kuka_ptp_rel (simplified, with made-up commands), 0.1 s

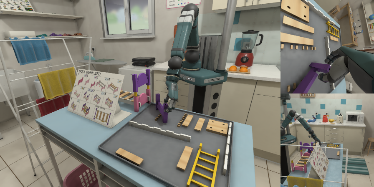R joints -39 29 113 6 -43, 482 328 100, 29 -30 -91, 28 94 -21, 43, tips 16 18 124, 21 75 125, 4 75 125. Torso joints 637. Base. Camera 850 930 462, -32 -87 -37, -93 36 -4

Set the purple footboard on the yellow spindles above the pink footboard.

GRIP(40.4)
SET_thumb({thumb_x 0.1, thumb_y 2.4, thumb_z 0.0})
SET_index({index_x 0.0, index_y -1.9, index_z 0.0})
SET_middle({middle_x 0.0, middle_y -2.6, middle_z 0.0})
